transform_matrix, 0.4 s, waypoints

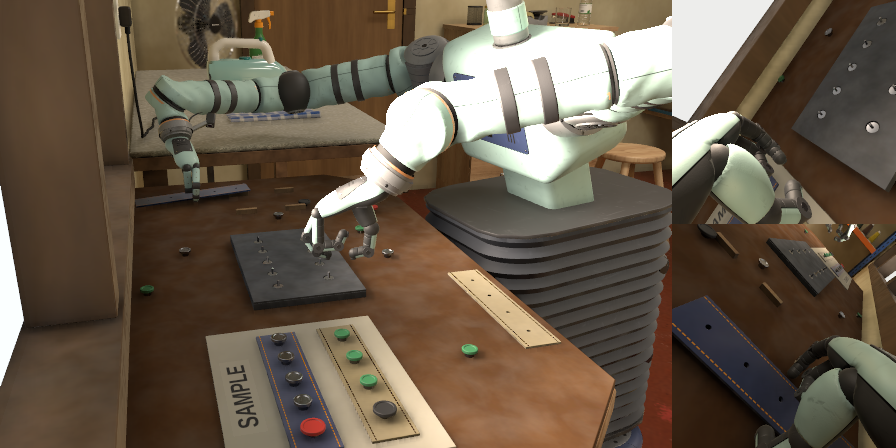R 652 -248 16, -5 0 -100, 10 99 0, 35, tips 12 7 94, 13 72 94, 6 37 62. L 600 304 84, 0 0 -100, -91 42 0, 11, tips 15 -23 90, 15 -56 92, 5 -37 62. Base. Camera 926 990 406, -40 -85 -34, -91 42 0
right matrix: -0.994 0.100 -0.049 0.652 0.100 0.995 0.002 -0.248 0.049 -0.003 -0.999 0.016; gripper: 0.035; thumb: 0.012 0.007 0.094; index: 0.013 0.072 0.094; middle: 0.006 0.037 0.062
left matrix: -0.422 -0.906 -0.001 0.600 -0.906 0.422 0.001 0.304 0.000 0.002 -1.000 0.084; gripper: 0.011; thumb: 0.015 -0.023 0.090; index: 0.015 -0.056 0.092; middle: 0.005 -0.037 0.062
base: 0.000 0.000 0.000

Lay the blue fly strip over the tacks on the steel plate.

right gripper: 0.028; thumb: 0.012 0.011 0.091; index: 0.013 0.067 0.091
left matrix: -0.422 -0.907 -0.001 0.600 -0.907 0.422 0.001 0.304 0.000 0.002 -1.000 0.084; thumb: 0.015 -0.022 0.091; index: 0.015 -0.055 0.092
